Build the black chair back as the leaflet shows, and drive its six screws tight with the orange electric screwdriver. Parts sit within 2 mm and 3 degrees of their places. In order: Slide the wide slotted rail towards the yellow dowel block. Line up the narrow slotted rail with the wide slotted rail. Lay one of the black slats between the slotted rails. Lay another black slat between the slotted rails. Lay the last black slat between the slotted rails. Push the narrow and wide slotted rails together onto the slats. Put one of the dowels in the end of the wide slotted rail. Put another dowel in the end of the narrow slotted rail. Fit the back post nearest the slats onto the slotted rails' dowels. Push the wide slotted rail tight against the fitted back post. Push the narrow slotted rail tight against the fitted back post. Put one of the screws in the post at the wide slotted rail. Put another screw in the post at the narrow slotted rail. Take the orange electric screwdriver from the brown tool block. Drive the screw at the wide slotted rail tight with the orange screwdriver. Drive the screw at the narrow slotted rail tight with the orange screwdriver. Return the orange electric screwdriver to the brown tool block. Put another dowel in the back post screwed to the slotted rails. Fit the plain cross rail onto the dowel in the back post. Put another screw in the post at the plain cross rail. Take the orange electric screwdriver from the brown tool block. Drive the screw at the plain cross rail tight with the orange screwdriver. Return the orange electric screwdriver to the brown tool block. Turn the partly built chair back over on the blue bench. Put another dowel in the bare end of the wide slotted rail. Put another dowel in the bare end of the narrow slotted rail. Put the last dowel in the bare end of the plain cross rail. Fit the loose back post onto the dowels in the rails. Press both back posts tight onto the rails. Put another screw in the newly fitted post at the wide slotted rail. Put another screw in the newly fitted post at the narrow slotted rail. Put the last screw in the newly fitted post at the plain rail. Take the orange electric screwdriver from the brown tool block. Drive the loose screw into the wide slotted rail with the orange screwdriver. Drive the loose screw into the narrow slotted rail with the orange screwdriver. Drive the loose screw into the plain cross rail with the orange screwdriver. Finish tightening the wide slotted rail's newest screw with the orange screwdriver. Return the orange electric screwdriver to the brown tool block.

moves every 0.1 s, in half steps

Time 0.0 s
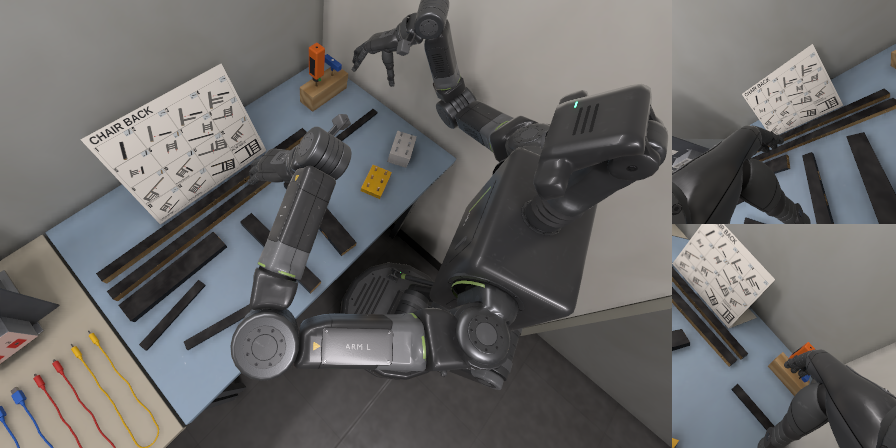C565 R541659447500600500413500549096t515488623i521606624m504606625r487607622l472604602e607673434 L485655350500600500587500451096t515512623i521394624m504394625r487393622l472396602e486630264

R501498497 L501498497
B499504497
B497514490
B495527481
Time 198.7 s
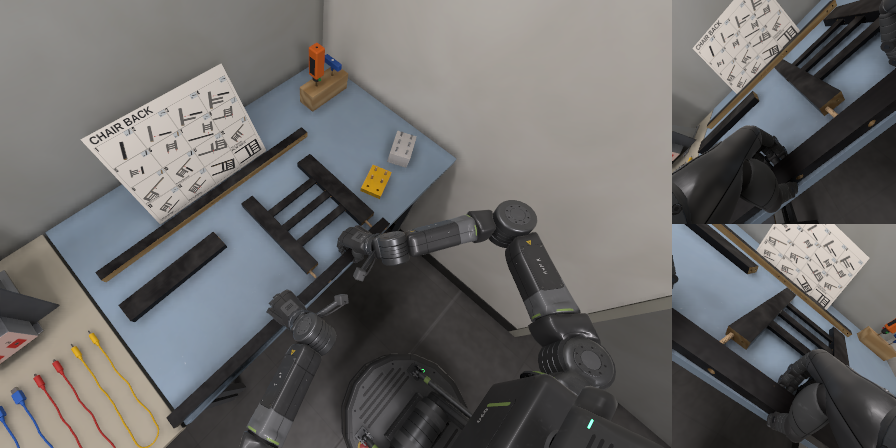C565 R528728337497600498427499568026t515516625i522556626m504556625r487555622l473556609e625674337 L487728293496600499567502426025t515474624i521434625m503434625r487435622l471437609e476669202

R499510503 L494500507500502500500
R498510505i498481491l500499500 L493500509
R496510506 L493500509
R495510509t503541487i499482492 L493500509
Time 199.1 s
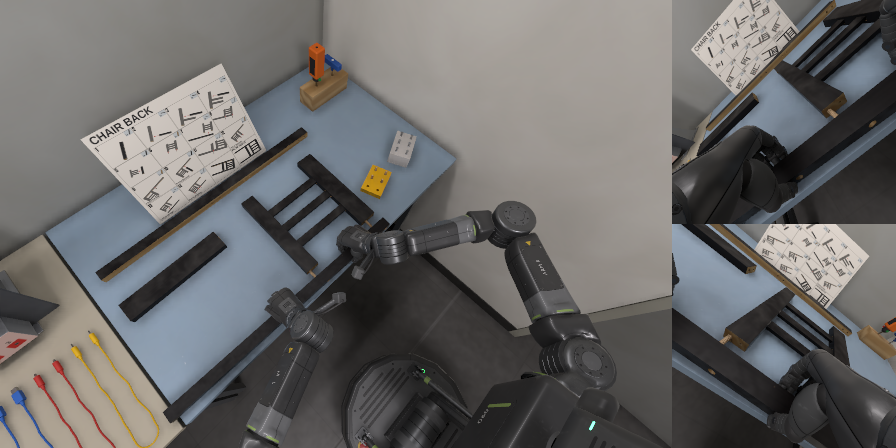C565 R527728337496600498428499569026t514515625i519555625m504555624r487554622l473555609e624674337 L486728295496600499566502425025t514475624i521434625m503434625r487435622l471437609e476669203

Ri501485494l500499500
hold
Ri499483493m500493497
hold
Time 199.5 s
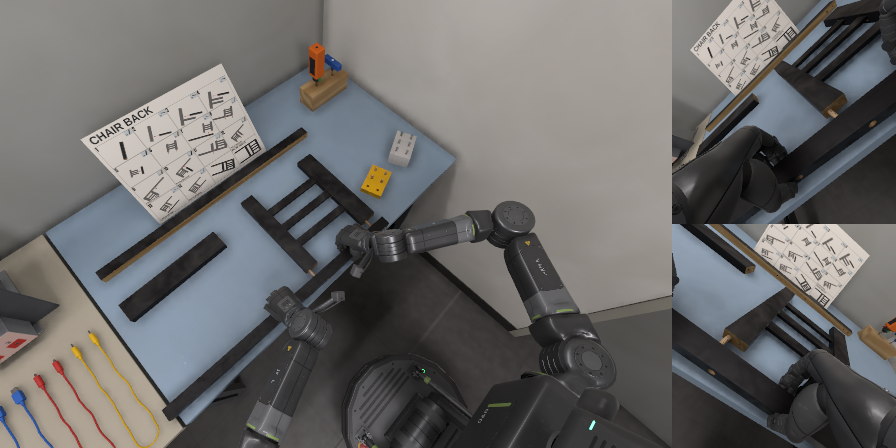C565 R526728338496600497428499569026t515514625i521555625m504555624r487554622l473554609e624674337 L485728296496600499566502425025t515475624i521434625m503434625r487435622l471437609e477669203

R499498498500500500500 Lm501511496r501507498
Ri495480490l500499500
hold
hold
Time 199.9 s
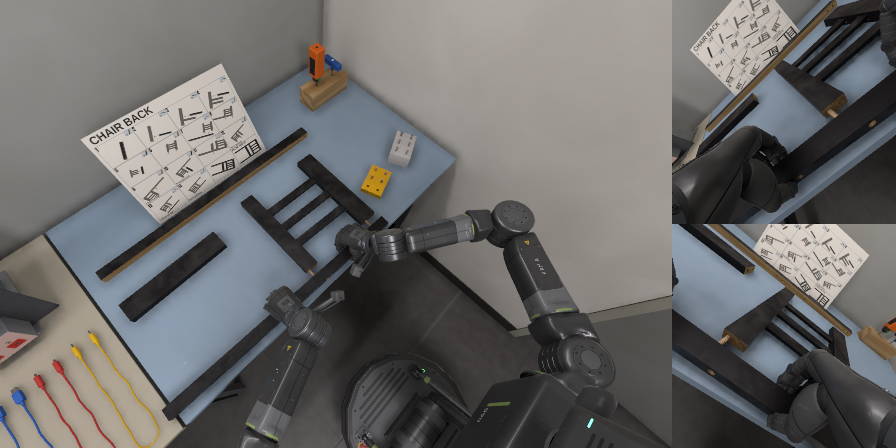C565 R526728338496600497428499569026t514515625i522556625m504555625r487554622l472554609e624674337 L485728296496600499566502425025t515474624i521434625m503434625r487434622l471437609e476669203

Ri497481491m501492496r502492497l501498499
hold
R501498497
Rt503542487i491477488r500494497l501499500
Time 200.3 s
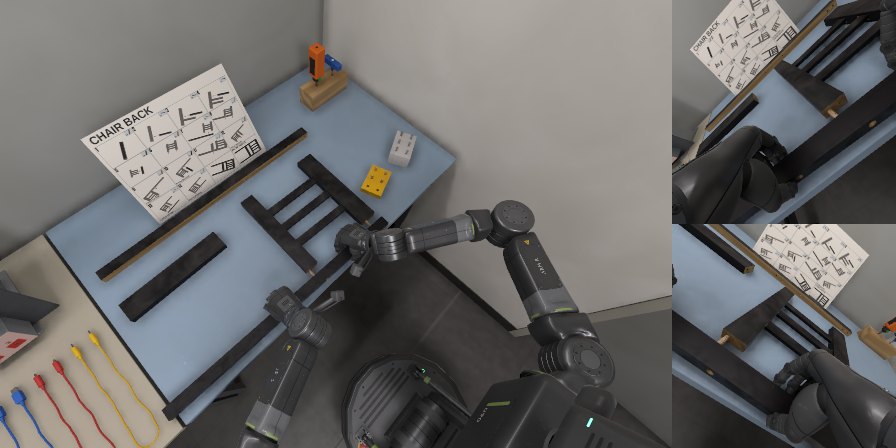C565 R526728339496600497428499569026t515514625i529555625m504555624r489554622l473553609e624674337 L485728296496600499566502425025t514474624i521434625m503434625r487434622l471437609e476669203

hold
hold
Rt505542487i497481491r501493497
Rt505540488i498483492 Lt503459482i500522491m501510496
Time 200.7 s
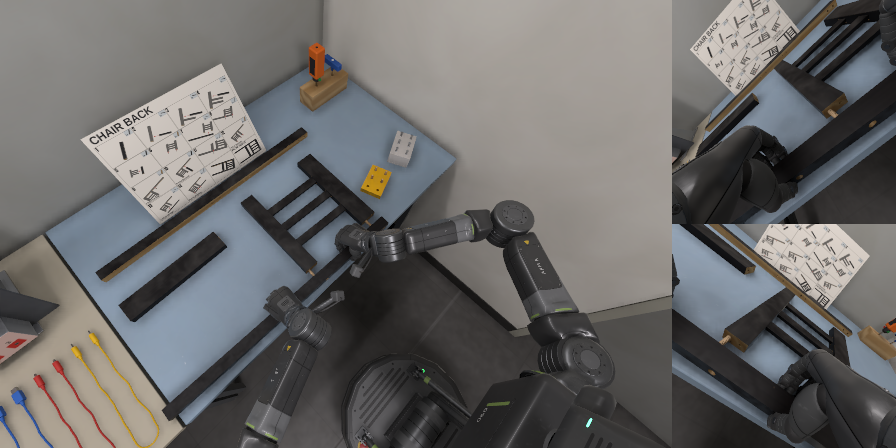C565 R526728338496600497428499569026t514515625i521555625m504555625r487554622l473554609e624674337 L485728296496600499566502425025t515474624i521434625m503434625r487434622l472437609e476669203

Rt502520497i500492497m500496498r501497499l501499500 Lt501479494i500511497m501505498r500503499l500501500
Rt500499500i504499500m500499500r499500500l500501500 Lt500501500i499500500m499500500r500499500l500499500
Ri503501500m500501500r500501500 Li499499500m500499500
Rt500499500i502502500m500502500r500502500l500502500 Lt500501500i500498500m500498500r500498500l500498500
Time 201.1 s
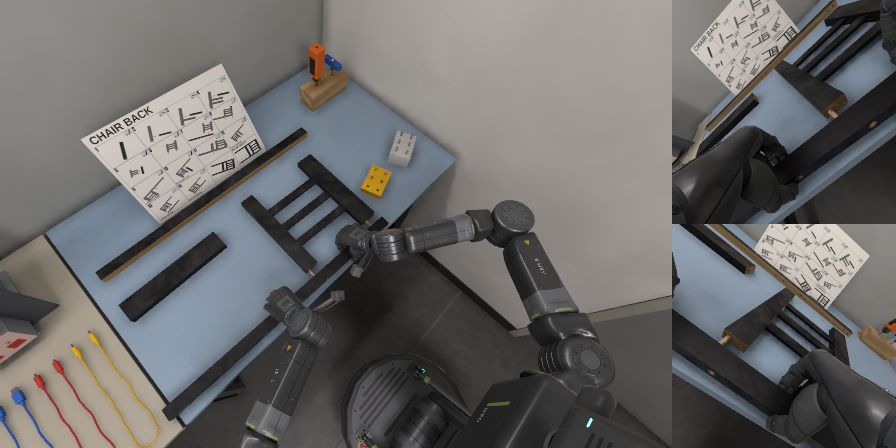C565 R526728338496600497428499569029t514512625i520556625m504556625r487555623l473554609e624674337 L485728296496600499566502425029t514477625i520433625m503433625r487433622l472436609e476669203

Rt500499499i501502500m500503500r500503500l500503500 Lt500501500i500498500m500498500r500498500l500497500
Rt500498499i501503500m500504500r500504500l500504500 Lt500502500i500497500m500497500r500496500l500496500
Ri501513500m500514500r500509499l500509500 L499498498t501508499i500492500m500492500r500492500l500488500
Rt500497500i500518500m500518500r500520499l500519500 Lt501510499i500491500m501491500r500491500l500487500
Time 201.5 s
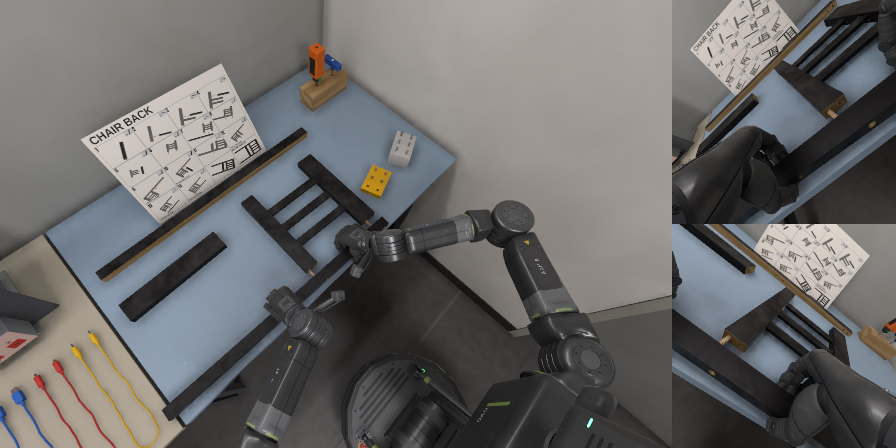C565 R526728338496600497428499569036t514510624i521561625m504561624r487560622l473559609e624674337 L485728296496600499566502425036t514480625i521429625m503429625r487429622l472430610e477669203

Rt501501500i500516500m500514500l499516501 Lt501507500i500494500m501494500l501490500
Rt501504501m500512501l500513500 Lt500501500
Rt501506501m500508501l500507499
Rt500505500 Lt500498500
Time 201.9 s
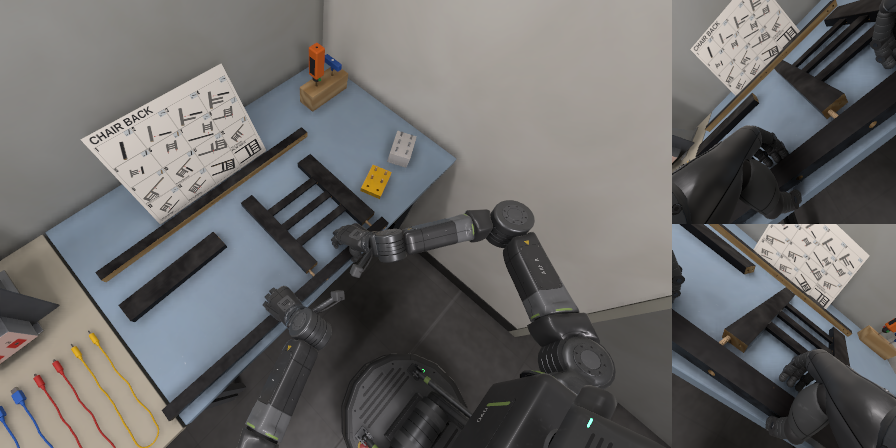C565 R526728338496600497428499569050t515512625i521577625m504578625r487577622l473577610e624674337 L485728296496600499567502425047t515485624i521423626m504423625r487422622l472420609e477669203

Rt500505500
Rl500501500 Lt500499500
Rt500505500
Rt500505500m501501501
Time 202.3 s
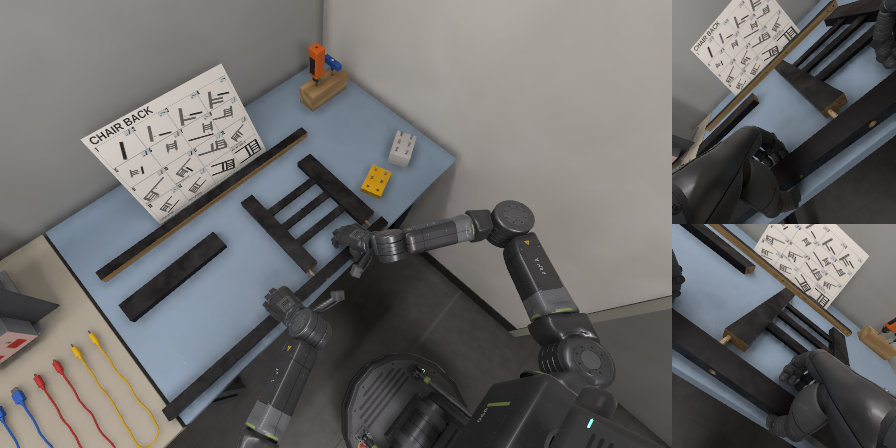C565 R526728338496600498428499569050t515514625i521577625m504580625r487578622l472580609e624674337 L485728296496600499567502425046t515484624i521423626m504423625r487422622l473420609e477669203

Rt501510499i499496500m500499500r500496500l500496500
Rt501518497i499492499m500496499
Rt502523495i499489498m500494499
Rt501513497i500495499m500496499 L500500500
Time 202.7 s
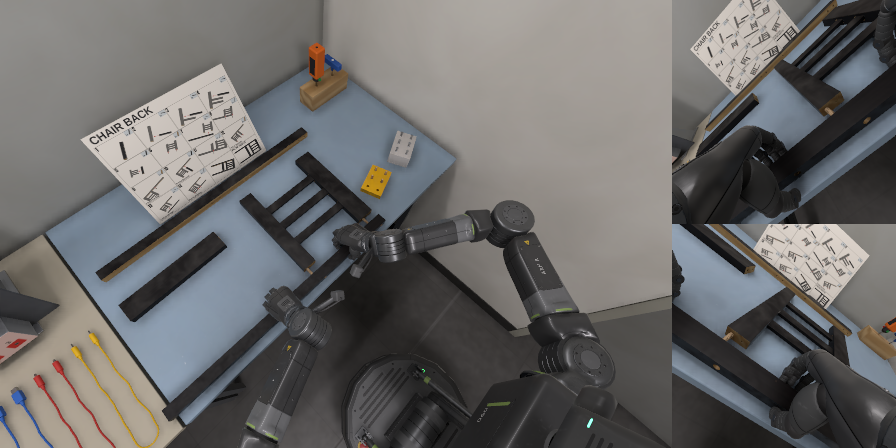C565 R526728338497600498428499569032t516526623i520570624m504577624r487574622l472576609e624674337 L485728296496600499567502425046t515484624i521423626m504423625r487422622l473420609e477669203

Rt500506499i500496500m500495500r500495500l500495500
Rt499495501i500500501m500499501
Rt499493502i500501501m500501502
Rm500502501r501500500
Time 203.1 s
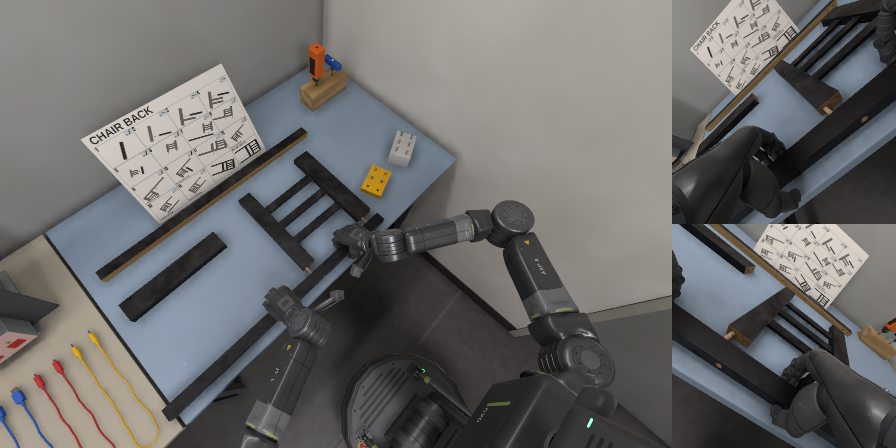C565 R526728338496600498428499569033t515525624i521572625m504573625r487570622l472572609e624674337 L485728296496600499567502425046t515484624i521423626m504423625r487422622l473420609e477669203

R501496497t500498501i500499500m500500501r500499500l500498500 L501496497
R504486499499500498500t500493500i500505500m500504500r500507500l500508500 L501482497t500499500
R504474499m500504500r500508500 L501466497
R504454499t500495500r500508499l500508500 L501452497
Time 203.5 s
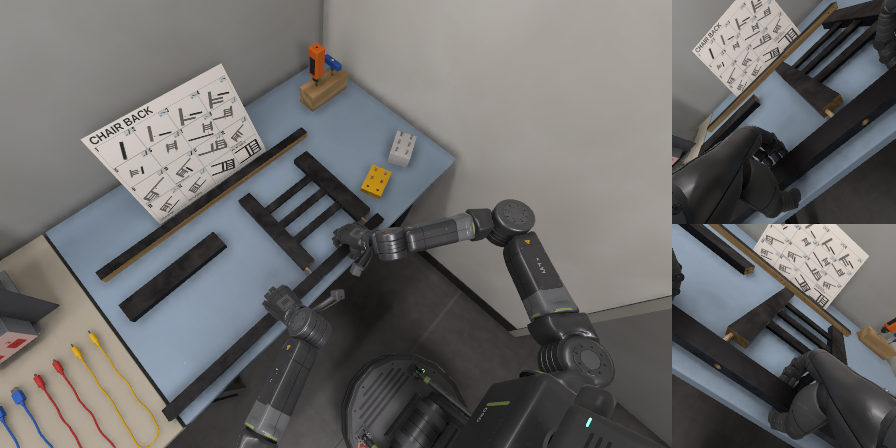C565 R526726338497600497428500569043t515518624i521576626m504577625r487576622l472577609e624673337 L485725296496600499566502425046t515484624i521423626m504423625r487422622l473420609e476668203

R501442497m500501500r500503500 L501450497
R499448498 L500456500
R501468497r500499500 L499472498
R501484497 L499486498
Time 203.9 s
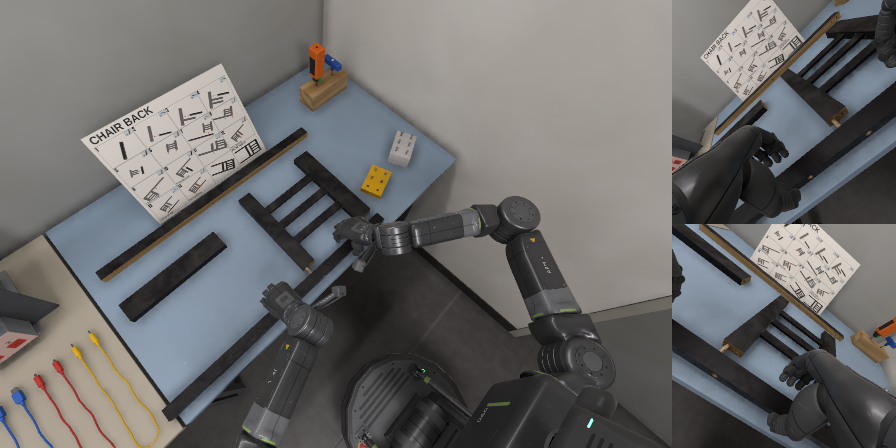C565 R526717338497600497428500569046t515516625i521577626m504578625r487579622l472580609e624669338 L485717296496600499567502425046t515484624i521423626m504423625r487422622l473420609e476664203

hold
hold
R500498500
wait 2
R501498497 Lt500504501i501495501m500497501r500502499
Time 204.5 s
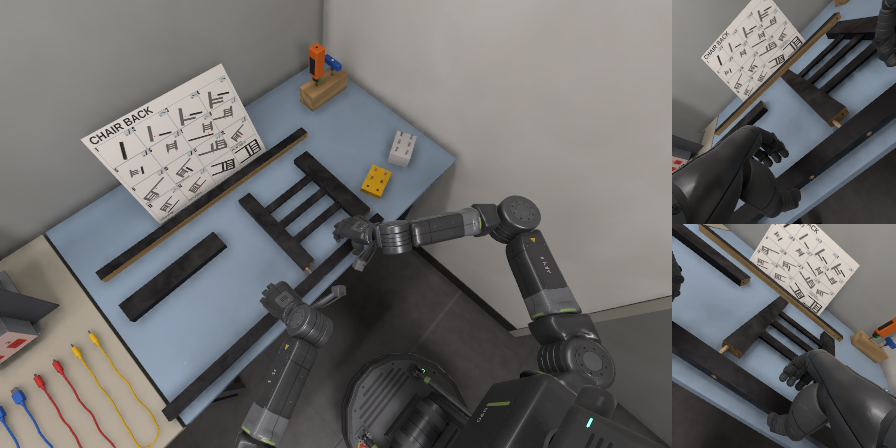C565 R526716338497600497428500569046t515516625i521577626m504578625r487578621l472580609e624669338 L485716296496600499567502425046t515484624i521423626m504423625r487422622l473420609e476664202

Lt500513501i501485501m500490501r501516492l501506500
Lt500522500i502478500m501480501r502533474l504528490
Lt500524498i502480498m502475499r503534456l507541468
Li502486498m502480499r502520455l504532453
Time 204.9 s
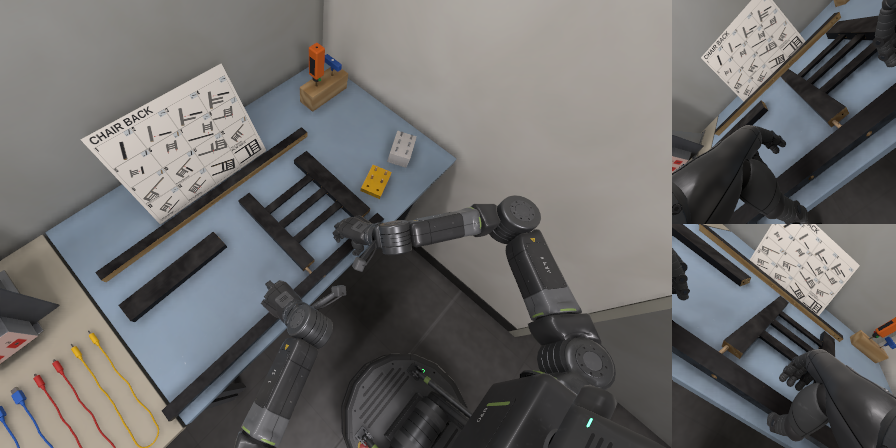C565 R526716338497600497428500569046t515516625i521577626m504578625r487578621l472580609e624669338 L485716296496600499567502425092t515507624i523400625m505400626r490459587l478457590e476664202

Li501492498r501506471l502512462
Lr500500488l500500481
Li500499500r500499497
Lr500500498l501500498
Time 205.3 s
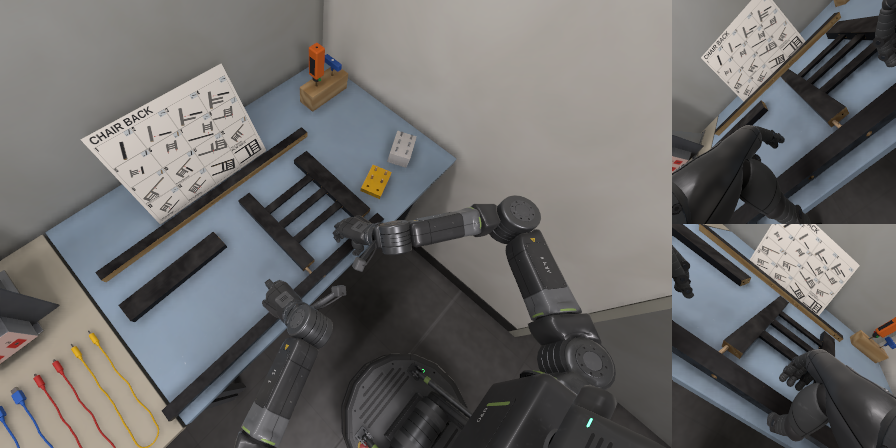C565 R526716338497600497428500569046t515516625i521577626m504578625r487578621l472580609e624669338 L485716296496600499567502425096t515512623i524394624m506393625r490460567l479461561e476664202

Lr500500499
Rt500497501i501505501m500502501r500498500 Ll500500499
Rt500488501i501512501m500510501r500485494l502492499
Rt500478500i502522500m501520501r502465473l504474491
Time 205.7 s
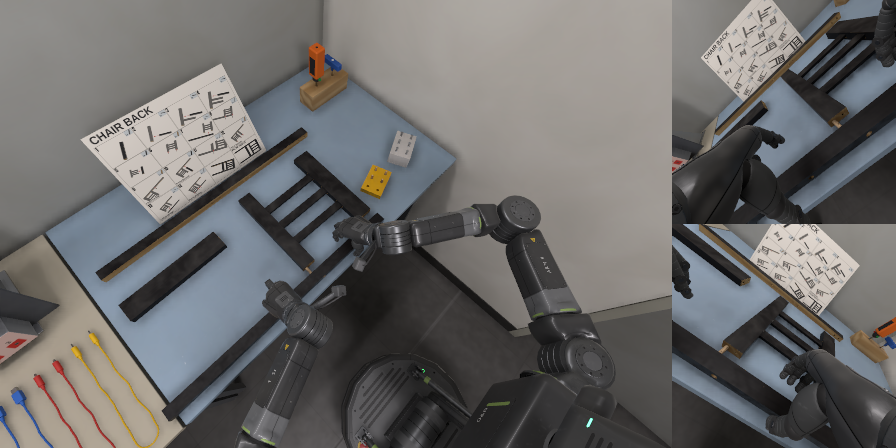C565 R526716338497600497428500569060t515509626i521585627m504583626r487569618l473575609e624669338 L485716296496600499567502425096t515512623i524395624m506393625r490460566l479461560e476664202

Rt500476498i502521499m502524500r502465454l507461471
Rm502519499r502480457l505470457
Ri501508498r501495474l502487463
Rl501498481
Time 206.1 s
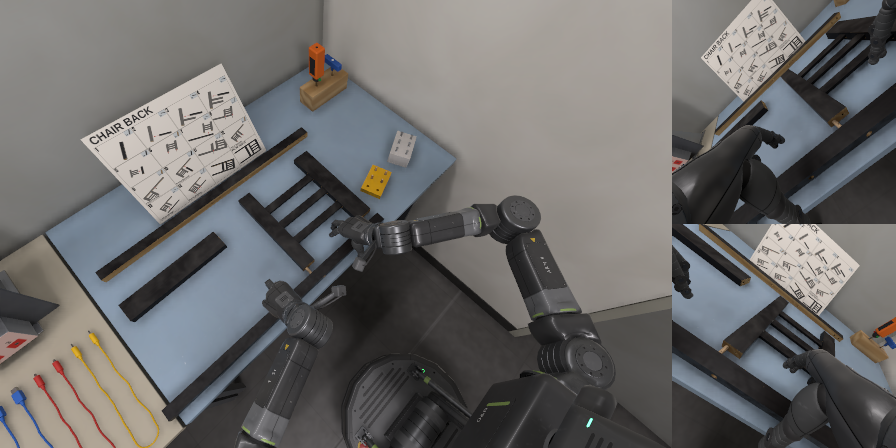C565 R526716338497600497428500569096t514489623i523605625m506606626r490540571l478539565e624669338 L485716296496600499567502425096t515512623i524395624m506393625r490460566l478461560e476664202

hold
Rr500501496l501500496
R500496496t500507501i500497501m500497500r500501496 L499494498t500492501i500504501m500504500
R504492488502492499500t500513501i500491501m500491500 L490486497500508500500t500487501i500509501m500509500
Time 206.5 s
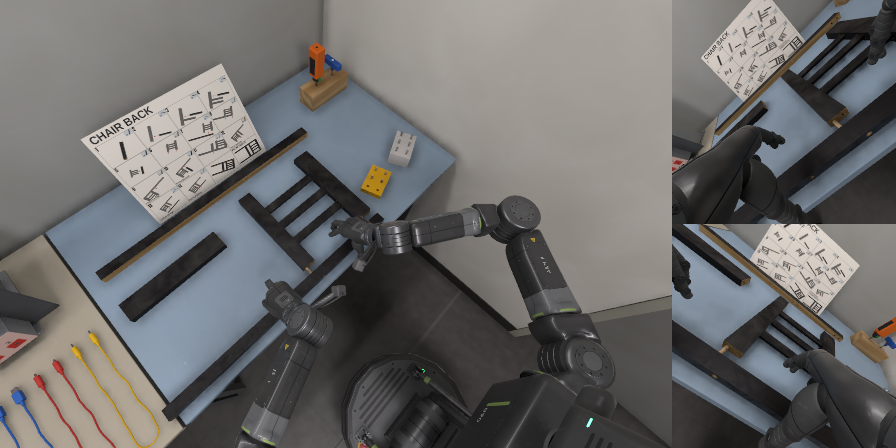C565 R526716338497600497428500569096t515490624i523605624m506606626r490540567l479539560e624669338 L485716296496600499567502425096t515510623i524396625m506394625r490460566l478461560e476664202

R509486479502482499500t500515501i500489501m500489500 L477476496500518500500t500485501i500512501m500512500
R512482470500472500500t500512500i500488500m500489500 L465464494502528499500t500487500i500508499m500512500e492482469
R514478460501466502500t500512500i500489500m500489500 L458458493502534499500t500487500i500508499m500512500
R515476457501464502500t500513500i500489500m500488500 L454454492500536500500t500486500i500510500m500512500
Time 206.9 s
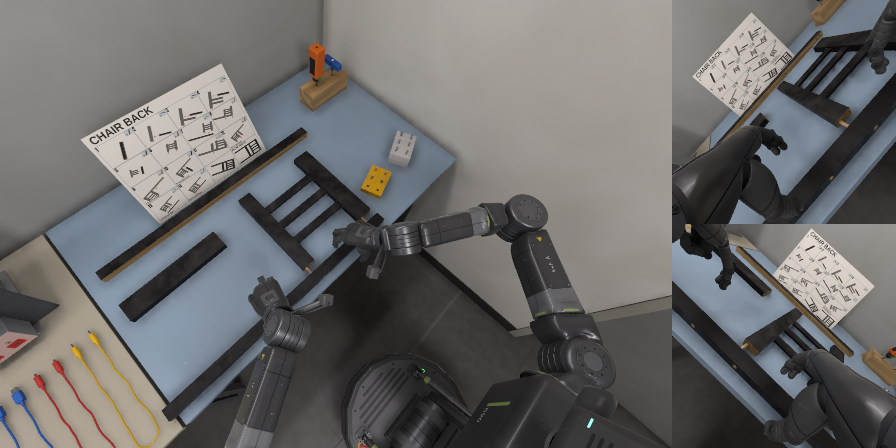C565 R529712331497600498415499552065t515509624i523588626m506590626r490540566l479539560e628668338 L477709295496600500549502413065t515490624i523410625m506411625r490460566l478461560e475661196

R516476459500464500500t500516500i500489500m500488500e520486503 L455456494499536498500t500484500i500512500m500512500
R514476460500464500500t500513500i500489500m500488500 L457456494499534498500t500488500i500512500m500512500
R516478459500464500500t500509500i500488500m500488500 L461462494499530498500t500491500i500511500m500512500
R516476459500464500500t500508500i500488500m500487500 L470468495502524499500t500492500i500512500m500512500
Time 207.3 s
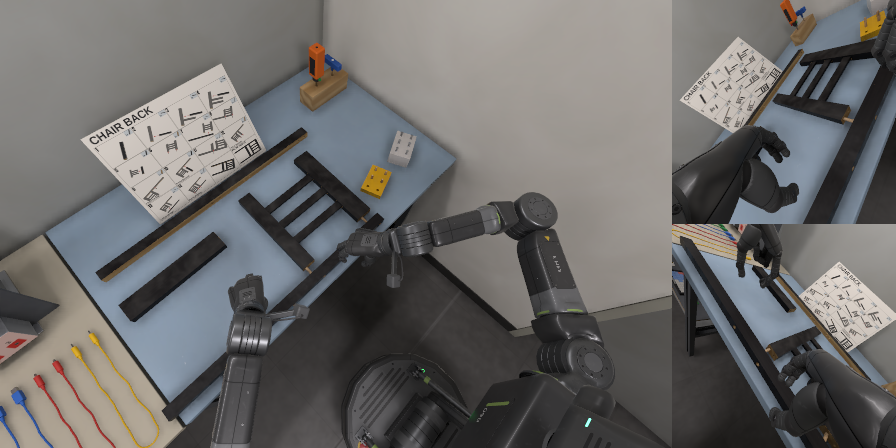C565 R532708323498600497404499528036t515523625i523574626m506575626r490540566l479539560e632665338 L468701294498600500527500404036t515476624i523425626m506426626r490460566l478461560e474659192

R515476457500462500500t500502500i500488500m500488500 L481480497502516499500t500497500i500512500m500512500
R515476457500462500500t500503500i500494500m500494500 L492490497t500498500i500506500m500506500
R515476457501464502500t501500499i500499499m500499499 Li500501500m500501500
R516476459501464502500t501511498i500496499m500496498r500500499l500500499 L502498499t501487497i500506498m500505498r500500498l500500499
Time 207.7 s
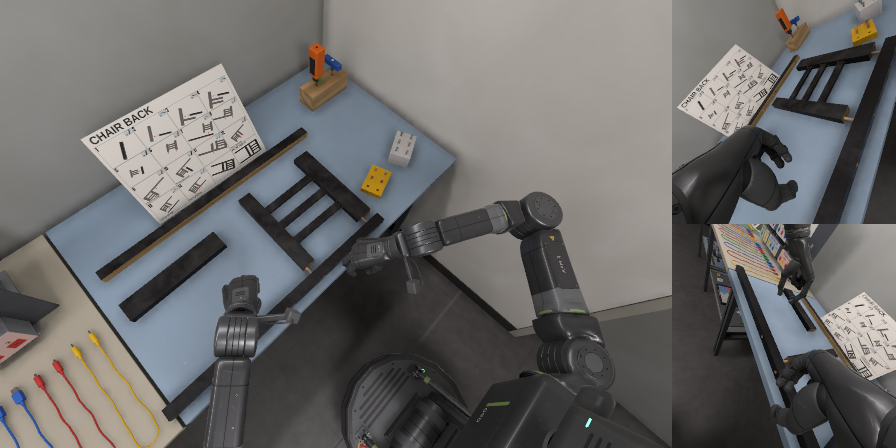C565 R534703314498600498400498502025t515527624i523566625m506567625r490540566l479539560e634664338 L467699294498600500522501403025t515473624i523433626m506434626r490460566l478461560e473659192

R516478459500464500500t500502500i500498500m500498500r500499500l500499500 Lt500498500i500502500m500502500r500499500l501500500
R515478462502466499500t501507498i500496499m500496499r500500499l500500499e500490500 Lt501493498i500505499m500505498r500500499l500500499
R514480464500468500500t502517494i499490497m500490497r500500497l500500498e500490500 Lt501485495i499509498m500509497r500499498l501499498
R510484472500476500500t500498501i500501501m500500501r500501500l500500501 Lt500503501i500499500m500499500r500500501l500500501
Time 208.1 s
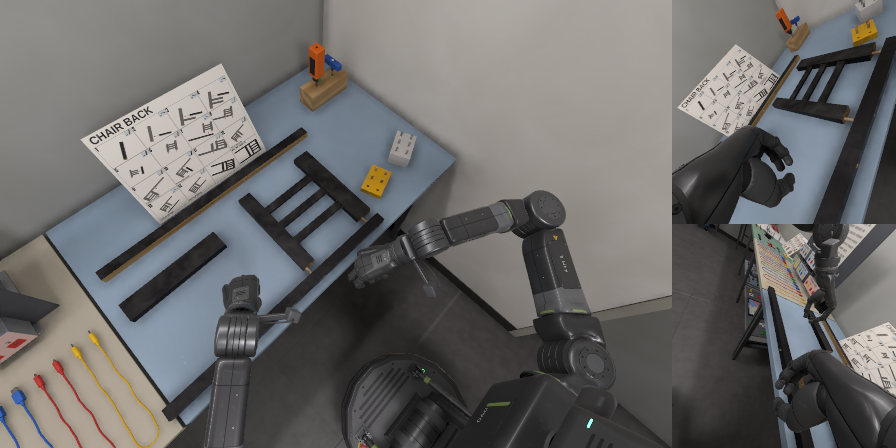C565 R537699307499600498403499477003t516540621i523559623m506559623r490540564l479539558e634663338 L467699294498600500523501403003t516460621i523442624m506442623r490459564l479461558e474659192

R507492484500486500500i501503501r500500501l500500501 Lr500500501l500500501
R503494492i501506502m500506502
hold
hold
hold
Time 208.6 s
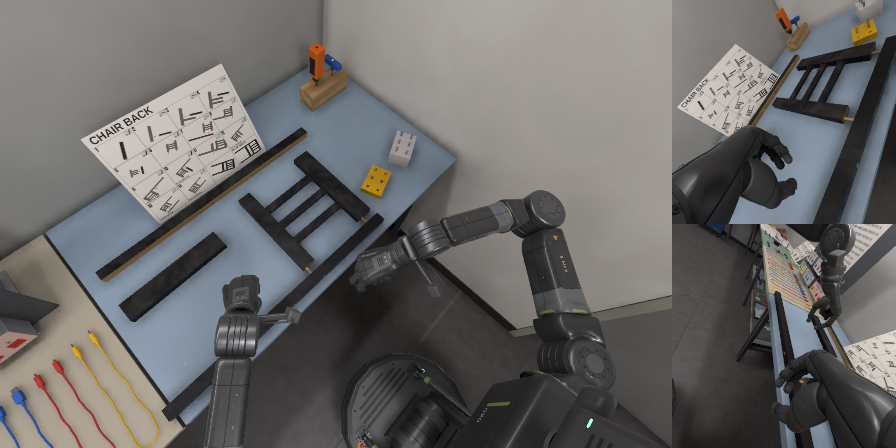C565 R538699305499600498404499473019t515530625i524564626m506564625r490540566l479539559e634662338 L467699294498600500523501403019t515470624i523436625m506436625r490460566l478461560e474659192

B503500497
B510499490
R500500500 B520498480
B530497469
